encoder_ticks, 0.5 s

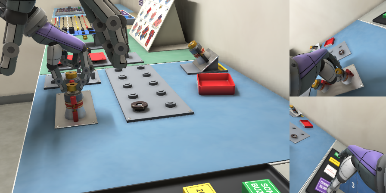R joints 45 118 17 118 107 -67 35, 450 -316 210, 0 0 -100, 100 0 0, 96, tips 15 -12 123, 21 106 124, 4 106 125, -13 107 122. L joints 153 28 -100 128 75 -89 108, 456 31 72, 0 1 -100, -99 -15 0, 17, tips 15 -30 124, 24 -60 125, 6 -64 124, -10 -43 56. Torso joints 277. Base. Camera 457 -708 302, 20 92 -34, 97 -22 -4
2557,3395,2242,3385,3268,1286,2448,96,15,-12,123,21,106,124,4,106,125,-13,107,122,3784,2369,911,3505,2903,1030,3277,17,15,-30,124,24,-60,125,6,-64,124,-10,-43,56,277,0,0,2048

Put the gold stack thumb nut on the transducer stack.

2555,3398,2244,3384,3269,1286,2447,96,15,-12,123,21,106,124,4,106,125,-13,107,122,3676,2580,983,3475,3026,1384,2422,2,16,-54,116,22,-50,121,6,-53,120,-10,-43,56,276,0,0,2048
